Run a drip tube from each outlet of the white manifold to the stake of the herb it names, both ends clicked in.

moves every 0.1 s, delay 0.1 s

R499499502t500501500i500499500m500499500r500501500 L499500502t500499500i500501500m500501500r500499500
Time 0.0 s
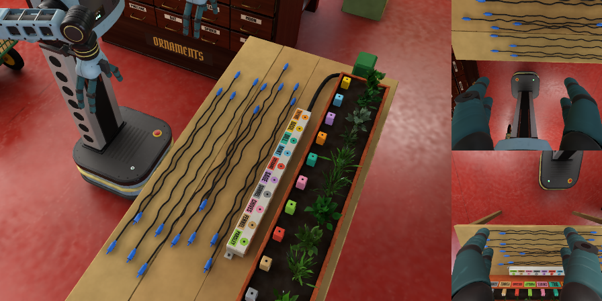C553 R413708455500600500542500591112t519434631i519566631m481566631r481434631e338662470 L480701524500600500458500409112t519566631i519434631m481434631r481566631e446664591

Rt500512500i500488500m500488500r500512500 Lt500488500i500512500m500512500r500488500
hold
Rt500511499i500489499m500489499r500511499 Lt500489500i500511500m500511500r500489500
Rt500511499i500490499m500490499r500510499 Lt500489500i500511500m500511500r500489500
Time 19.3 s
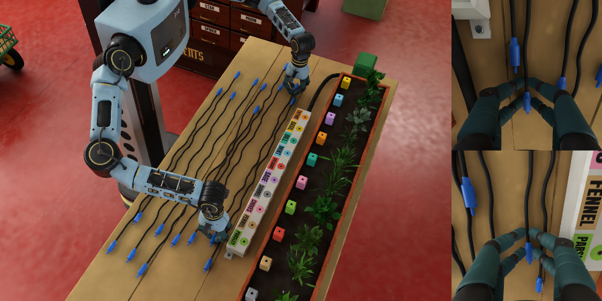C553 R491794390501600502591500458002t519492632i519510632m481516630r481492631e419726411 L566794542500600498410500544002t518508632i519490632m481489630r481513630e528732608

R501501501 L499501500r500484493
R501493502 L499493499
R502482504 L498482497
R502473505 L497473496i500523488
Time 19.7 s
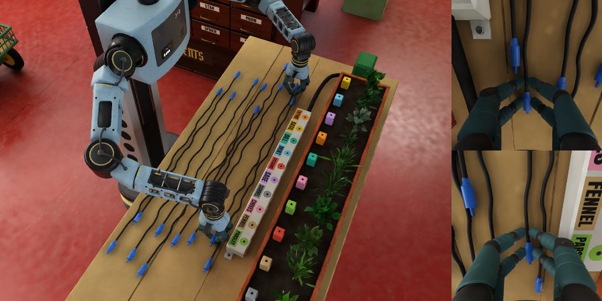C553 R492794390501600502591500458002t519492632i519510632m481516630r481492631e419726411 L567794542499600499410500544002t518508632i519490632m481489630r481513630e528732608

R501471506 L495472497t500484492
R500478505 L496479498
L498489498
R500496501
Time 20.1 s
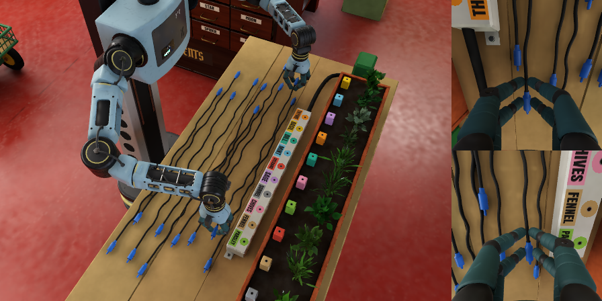C553 R492785392501600502591500458002t519492632i519510632m481516630r481492631e418723410 L565785541500600499410500544002t518508632i519490632m481489630r481513630e529730609

hold
hold
hold
R500497502 L500497502498499500500
R501494504502501499500 L501494503497497502500
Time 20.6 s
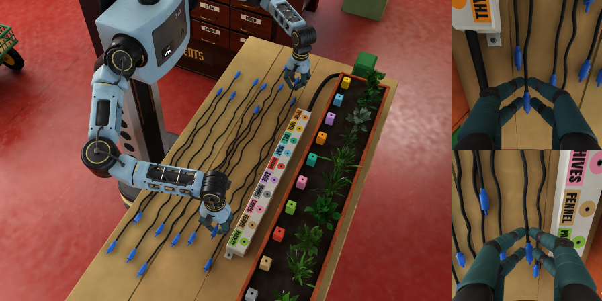C553 R493784392501600502591500458002t519492632i519510632m481516630r481492631e418723410 L566785540499600499410500544002t518508632i519490632m481489630r481513630e529729608

R504487507505503497500 L503488505493494504500
R506481510508505495500 L504481508490492506500
R509475512510507494500 L506475510486490508500
R510471514512508493500 L507472511484488510500
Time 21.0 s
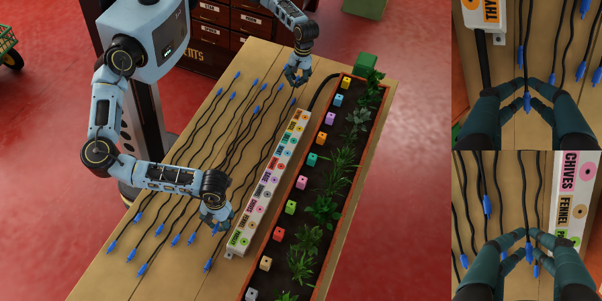C553 R494781393504600507590500456002t519492632i519510632m481516630r481492631e418723410 L566781541496600492408499538002t518508632i519490632m481489630r481513630e528728611

R511469515513509492500 L508470512483487511500
R511469515513509492500 L508469512483486511500
R511470515513509492500 L508470511483486510500
R511471516513509492500 L507472510483487510500
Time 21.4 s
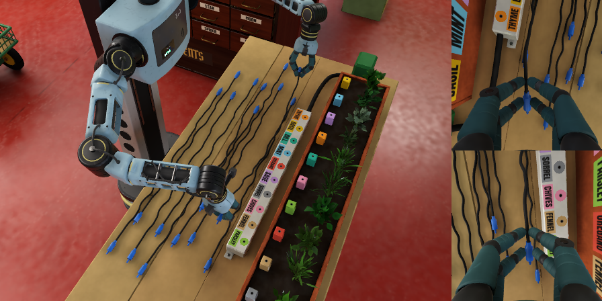C553 R498771399513597520585499447002t519492632i519510632m481516630r481492631e417721409 L569771544487595471403494525002t518508632i519490632m481489630r481513630e526725618

R511474518513509492500 L506474508482487510500
R511477519513508492500 L504477506482487511500
R511479519514508492500 L504479505482486511500
R511480519514508492500 L503481505483487511500
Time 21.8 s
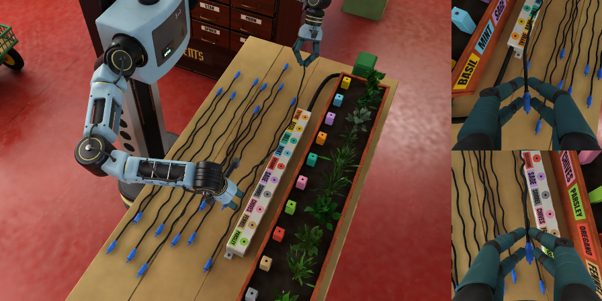C553 R502762405525591532578501438002t519492632i519510632m481516630r481492631e416720409 L571762547483585450402486511002t518508632i519490632m481489630r481513630e522723623

R512480519514509492500 L503481504483487510500
R512481520513509493500 L502481504483487510500
R512481521513509492500e494497500 L501482502482486511500
R512482522513509492500e493497500 L501482501482486511500
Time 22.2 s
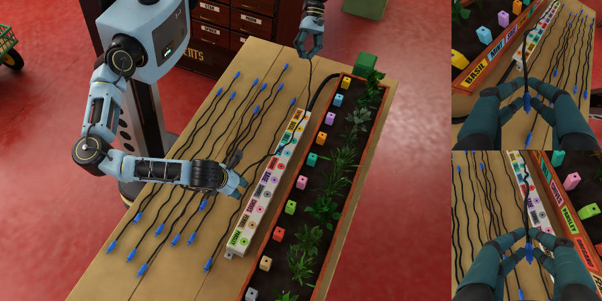C553 R507755411536582543572505431002t519492632i519510632m481516630r481492631e414720409 L572755547482570431403475499002t518508632i519490632m481489630r481513630e519722628

R512483522513509492500e492497500 L501483500482486510500e489492514
R513484523513509491500 L500486498483487509500
R515486524513509490500 L498492493484488505500
R516489526512509488500 L495499486484489501500
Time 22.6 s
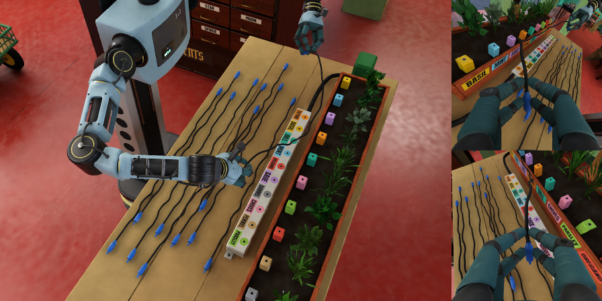C553 R512748419549571550565510424002t519492632i519510632m481516630r481492631e411719409 L573748547488552416408463490002t518508632i519490632m481489630r481513630e514720633

R518493528511510485500 L493510477485490494500
R520497530510510482500 L491519470487491489500
R522499531509511480500 L489525466488491484500
R523500532509511480500 L488528463488491482500
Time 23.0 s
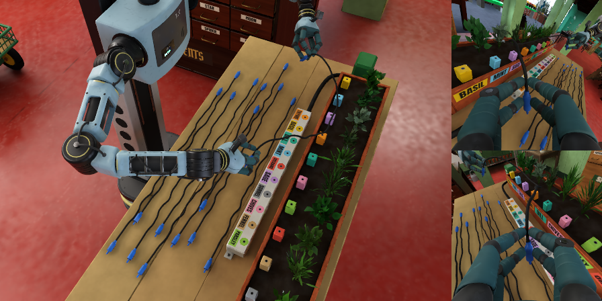C553 R519745429565555553557511419002t519492632i519510632m481516630r481492631e407719410 L572750540500537407408464486002t518508632i519490632m481489630r481513630e511720636

R523501533509511480500 L488528462488491482500e488545489
R523501533509511480500 L488529462488491482500
R525501532509511480500 L489527463489491482500
R527501531508511481500 L491526465490492483500
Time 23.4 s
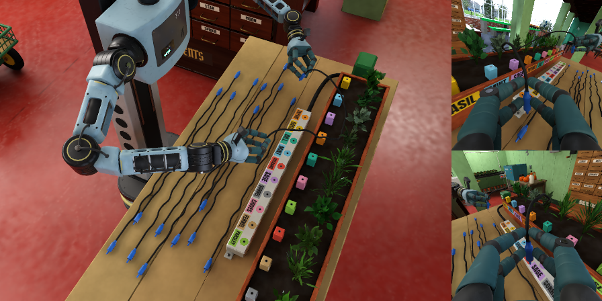C553 R527745440581533548548508413002t519492632i519510632m481516630r481492631e406724411 L569760527516522404404481480002t518508632i519490632m481489630r481513630e507733633

R533503528506509484500 L494521469492493486500
R539503526505507487500 L497517473493494489500
R546504524503505491500 L500511478495496492500
R550505522503504493500 L502508482496497494500
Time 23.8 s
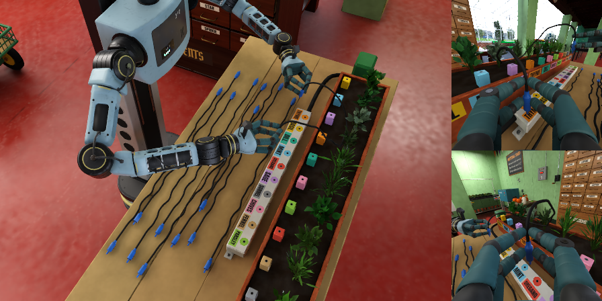C553 R538745449591512541540507409002t519492632i519510632m481516630r481492631e413735415 L567767516527508404404495472002t518508632i519490632m481489630r481513630e501750624

R552505521502503494500 L504506484497498495500
R553506521502503495500 L504505484497498495500
R552506520501503495500 L504505485497498495500
R551506519501503495500 L504505485497497495500
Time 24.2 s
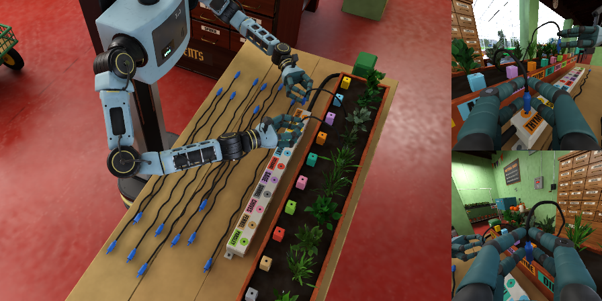C553 R556747456593504537537508407002t519492632i519510632m481516630r481492631e430744420 L569770509530502405405501470002t518508632i519490632m481489630r481513630e499758616

R544508517501503496500 L503507487498498496500
R536509514501503497500 L502508489498498497500
R524510510500502498500 L501508493
R513508506 L500506496
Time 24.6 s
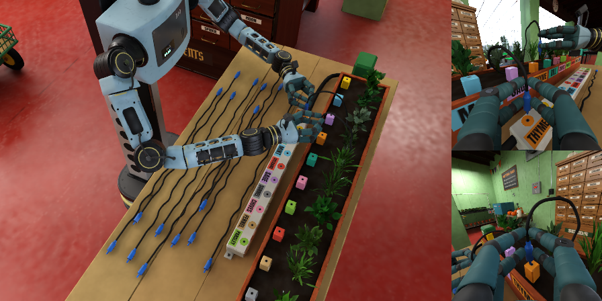C553 R572749462594498534534508406002t519492632i519510632m481516630r481492631e444752433 L571772505533498406406504467002t518508632i519490632m481489630r481513630e497762608

hold
L499501500
hold
hold
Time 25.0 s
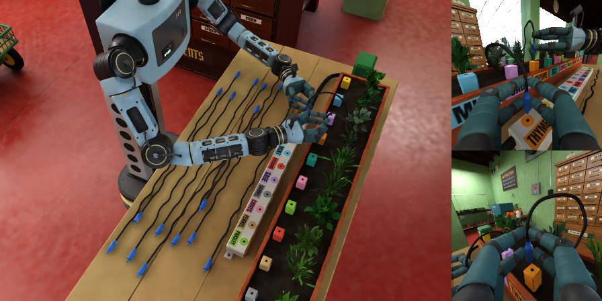C553 R576751463594497533533508406002t519492632i519510632m481516630r481492631e447755438 L571774504533497406406505466002t518508632i519490632m481489630r481513630e496764606

hold
R500503499t500521488i500470482m500473487r500527484 L499504500t500479488i500531481m500524486r500476487
R500507498t500523486i500467479m500471484r500529481 L498508500t500477487i500533479m500527484r500473485
R500510498t500524486m500471484 L498510500m500527484
R499510499500500499500m500471484r500530481 L499510501i500534478
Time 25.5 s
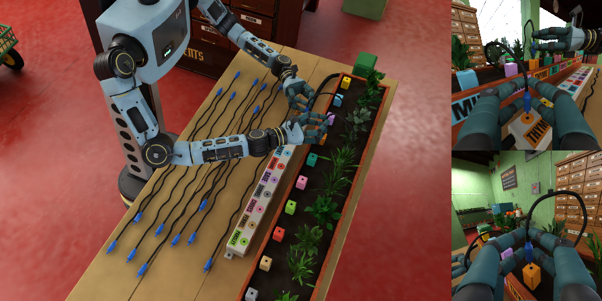C553 R576753463594498533533508406002t519492632i519510632m481515630r481492631e447756439 L571776504533497406406505467002t518508632i519490632m481489630r481512630e496764605

R499510500i500467479 L499509500
R499509501 L499508500
R500507501 L499508499
R500508501 L500508499
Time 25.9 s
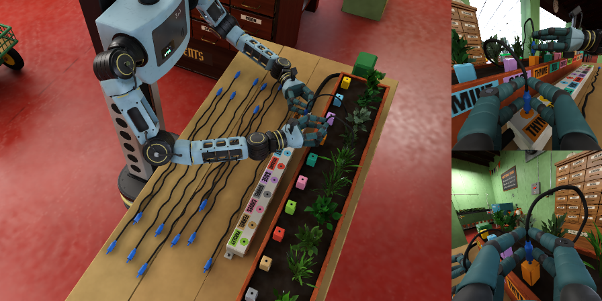C553 R576756463594497534534507406002t519492632i519510632m481515630r481492631e447758444 L571779504533497406406505467002t518508632i519490632m481489630r481512630e495765604

L500507499
hold
hold
R501507500500500501500t500526484i500463475m500467481r500533477 L500507499t500474484i500537474m500531480r500470481
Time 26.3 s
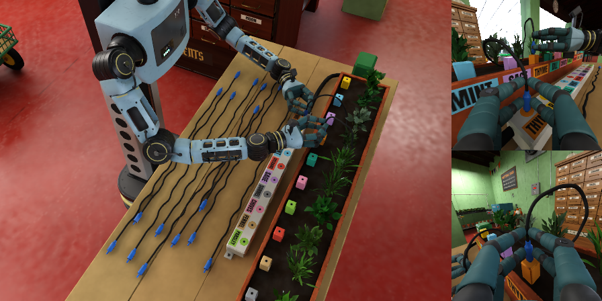C553 R576757463594496533534507406002t519492632i519510632m481515630r481492631e448759446 L571780504533496406406505466002t518508632i519490632m481489630r481512630e494766602

R502510500t500528482i500461472m500464478r500535474 L501510499t500472482i500540471m500533477r500467478
R502513500i500460471m500464477r500536473 L501512499i500540470m500534477
R502515500 L501514498
R503516500 L502515498
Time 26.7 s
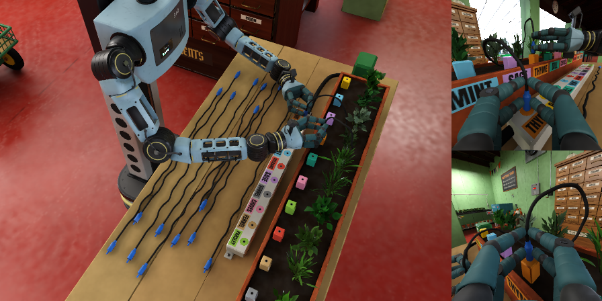C553 R576758463594496533533507406002t519492632i519510632m481515630r481493631e448760447 L571780504533496406406505466002t518508632i519490632m481489630r481511630e494766601

R504514500 L502515498
hold
hold
hold
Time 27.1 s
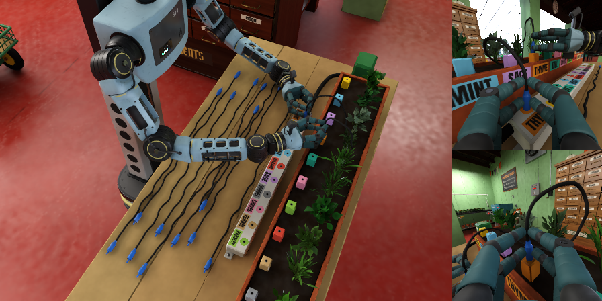C553 R576758463594495533533506406002t519492632i519510632m481515630r481493631e449760449 L571781504533495406406506466002t518508632i519490632m481489630r481511630e494767600

R502507500i500461472m500465478r500535474 L501506499i500539471m500533478r500468479e502498506
R501501500t500527483i500463474m500466480r500533476 L501501500t500474483i500538473m500532479r500470480
R501499499t500526484i500464475m500467481r500532477 L501498500t500475485i500537475m500531481r500471482
R500497499t500525485i500465477m500468482r500531479 L500497500i500536476m500529482r500472483
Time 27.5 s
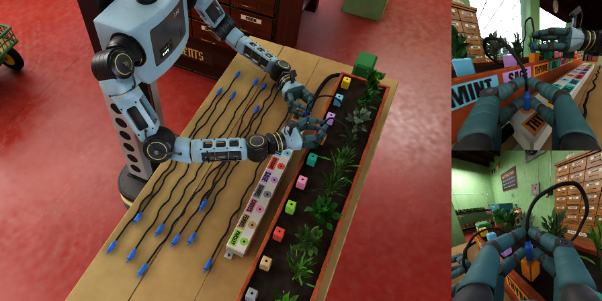C553 R576758463594496533533507406002t519492632i519510632m481515630r481493631e448760448 L571781504533496406406505466002t518508632i519490632m481489630r481511630e495766601

Rm500469482 L500497500t500476485
Ri500466478m500470483r500531480 Lt500476486i500535477m500528483r500473484
Rt500524486r500530480
hold
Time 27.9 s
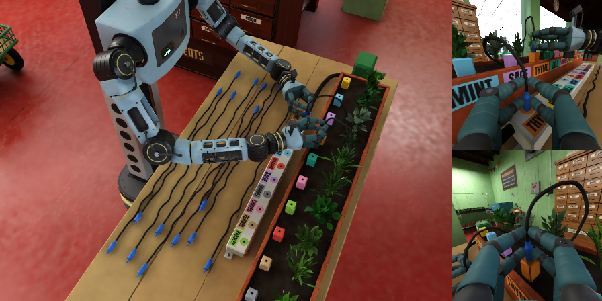C553 R576758463594497533533507406002t519492632i519510632m481515630r481492631e447759445 L571781504533497406406504466002t518508632i519490632m481489630r481512630e495766603

Rm500471484 Lt500477486i500534478
Lm500527484
Rt500521488i500470482m500473486r500527483 Lt500480488i500531481m500525486r500476487
Rt500509494i500484491m500485494r500513492 Lt500492494i500516491m500512494r500488494
Rt500494498i500503498m500499499r500495499 Lt500506499i500498498m500497500r500502500
Rt500489499i500510500m500505501r500489500 Lt500511499i500490499m500491501r500507501
Rt500489500i500512500r500489500 Lt500512500i500488500m500490501r500507501
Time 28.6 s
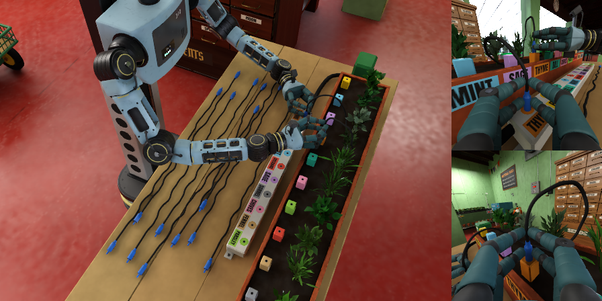C553 R576758463594497533533507406003t519490631i519509630m481515630r481490631e447759445 L571781504533497406406504466003t518510631i519491631m481489630r481514630e495765603

Ri500509501m500505502 Lt500508500m500492501r500506501
Rt500498500i500504500m500502500r500497500 Lt500502501i500496501m500497501r500503501
Ri500501500
Li500501500m500501500r500499500
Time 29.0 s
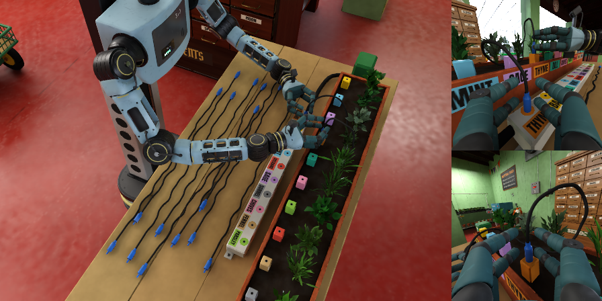C553 R576758463594497533533507406024t519480631i519520631m481520631r481480631e447759445 L571780504533497406406505466024t518521631i519480631m481480631r481520631e495765603

Lm500501500r500499500
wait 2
R497499500 L499499502
R495498499499499500500 L498499505501501500500
R487497496497498500500e491497487 L496498510502502499500
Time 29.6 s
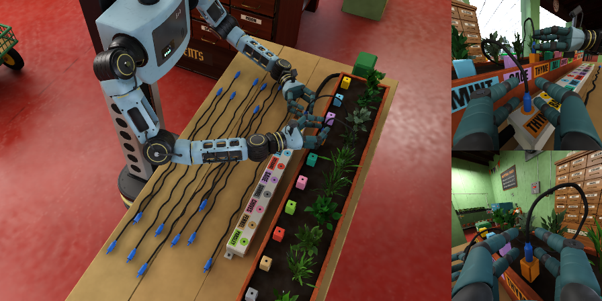C553 R576758463594497533533507406024t519480631i519520631m481520631r481480631e447759445 L571780504533497406406505467023t518520631i519480631m481480631r481520631e495765603

R477496492494496500500e481496480 L493497517503504497500
R464495488492494500500e470495474 L492495521504505495500
R452494484490493500500e460494472 L492493522506507493500
R444493481489492500500e452492472 L492492520507508493500
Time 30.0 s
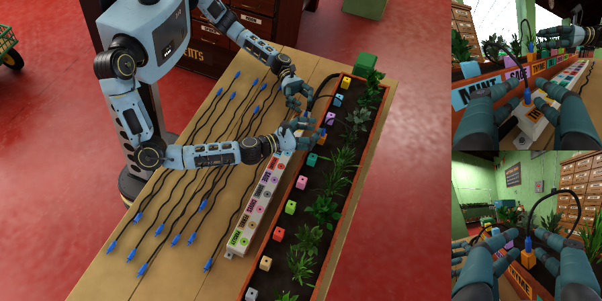C553 R568757460593500538538501407024t519480631i519520631m481520631r481480631e441758439 L569780510529500404405509471023t518520631i519480631m481480631r481520631e495764608

R439492479489491500500e448489474 L493492519507509493500
R437492479489490500500 L494492518507509493500
R437492478488490499500 L494492517507509492500
R439493478487490499500 L494491516507509492500
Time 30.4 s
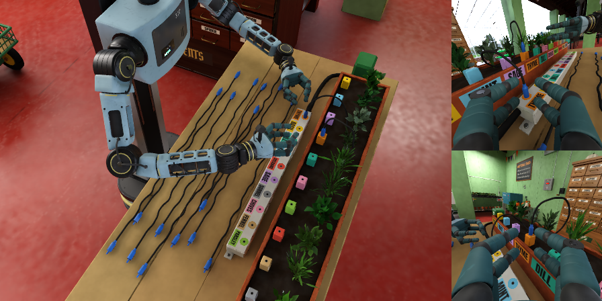C553 R547754452589506546547489412024t519480631i519520631m481520631r481480631e424754429 L567777516519506402404519482023t518520631i519480631m481480631r481520631e497758616

R444496478486489499500 L493490515508510491500
R452500478485488500500 L491489514509510490500
R460506477484487500500 L490489512510512489500
R466509475482486500500 L488488511511513489500
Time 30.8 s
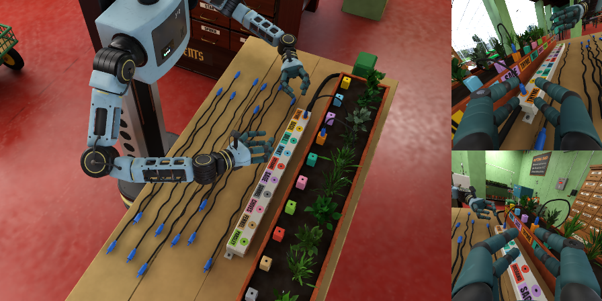C553 R529754445582514555557474422024t519480631i519520631m481520631r481480631e408749425 L564774521509515401405531496023t518520631i519480631m481480631r481520631e500753622

R469512475481486500500 L488487510511513489500
R471513474481486501500e495483489 L487488510512513489500
R471513475482487502500e494481488 L486489510513512489500
R470512474483490506500 L486492510515510491500
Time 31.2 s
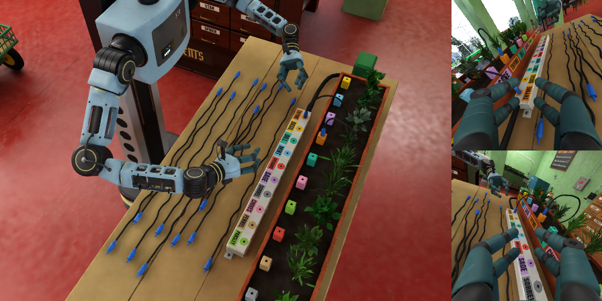C553 R518758436573527563568459439024t519480631i519520631m481520631r481480631e404744422 L559770524497528404411542515023t518520631i519480631m481480631r481520631e504745627

R470512474484494510500 L485495510517507494500
R469511474484498514500 L485499509519504496500
R469511474485501517500 L484502509521501498500
R468511474485503518500 L484504510523499499500
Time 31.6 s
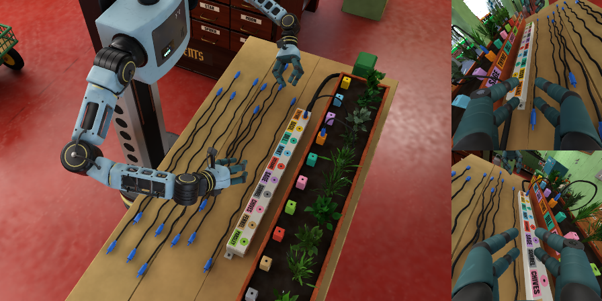C553 R509762428565544562576457451024t519480631i519520631m481520631r481480631e400735417 L555769527492545411415544529023t518520631i519480631m481480631r481520631e507736632

R469511474486504519500 L484505510523499499500
R469511475486504519500 L485505510523499498500
R469511475486503519500e493462494 L485505510523499498500
R469510475486503519500e495473497 L485505510523498499500
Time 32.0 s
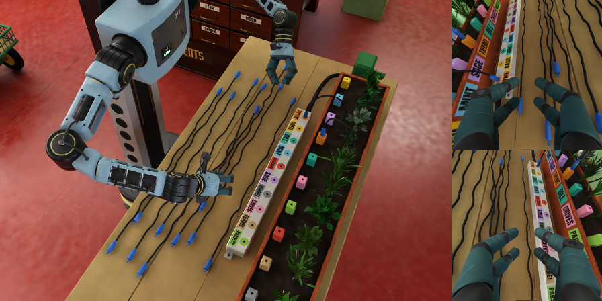C553 R497768417554569548583467455024t519480631i519520631m481520631r481480631e395720414 L549772531494570428416535541023t518520631i519480631m481480631r481520631e510727634

R469511475486504519500e494485500 L485505510523498499500
R469511476486504519500 L485506509523498499500
R468511476486504519500 L485506509524498498500
R469511475486504519500 L485506509524499499500
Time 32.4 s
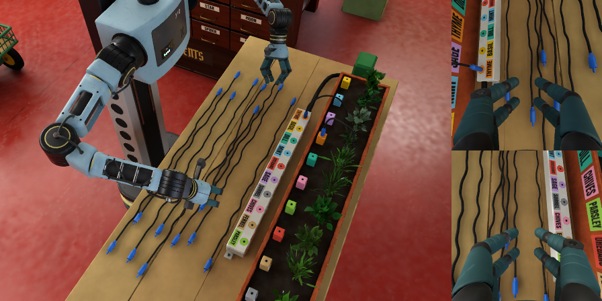C553 R487772408538586533587479456024t519480631i519520631m481520631r481480631e394713413 L544774534496586450415524547023t518520631i519480631m481480631r481520631e513726632

R468513475486504519500 L485507509523499499500
R468515474486504518500 L484510509522499499500
R468518474486504518500 L484514509522498499500
R468520475488504516500 L484518509520499498500
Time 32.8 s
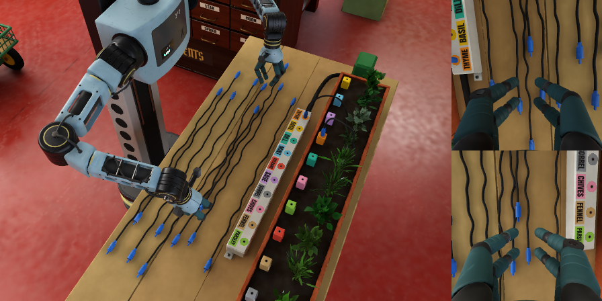C553 R476777398520597516588490454024t519480631i519520631m481520631r481480631e393713413 L539778538498597475414511551023t518520631i519480631m481480631r481520631e517731626

R470522476489503515500 L485520509518499499500
R474520480491502512500 L487518508514499499500
R481514486494501508500 L491514506510499499500
R489508493496501504500 L495509504
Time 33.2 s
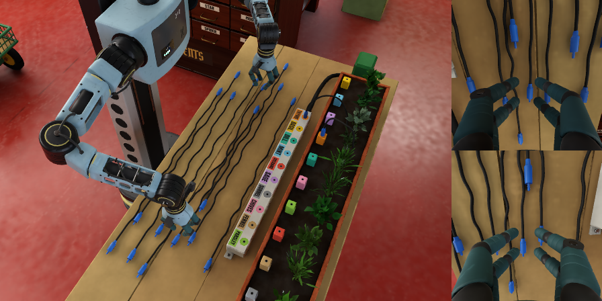C553 R466785390504600504588499452024t519480631i519520631m481520631r481480631e394711413 L534784541500600495414502551023t518520631i519480631m481480631r481520631e520735619

L497504502502500500500
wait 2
R499499501
hold
R499501501 L500502501
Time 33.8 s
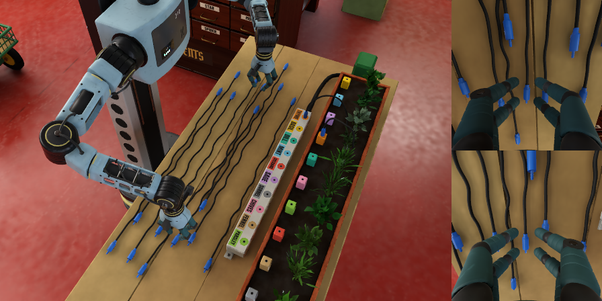C553 R464786388501600501587499451024t519480631i519520631m481520631r481480631e394710413 L533786542500600498414501551023t518520631i519480631m481480631r481520631e520737618

R499511501500500501500 L500512502500501500500
R498521502 L500523503500502500500
R498522501 L500525503500502501500
R499517502 L500519503
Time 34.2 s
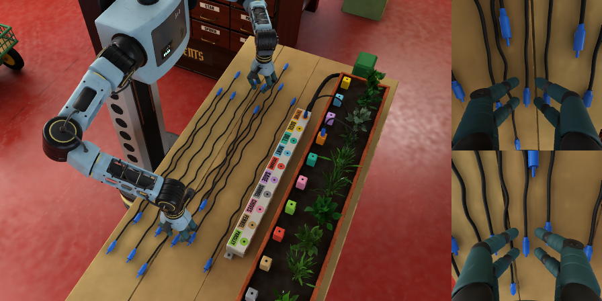C553 R464791388500600502587500451024t519480631i519520631m481520631r481480631e397705411 L534791542499600499414500552023t518520631i519480631m481480631r481520631e519738618

R499511501 L499511502500501500500
R499506501 L499507501
R499503501 L499504501
R499502501
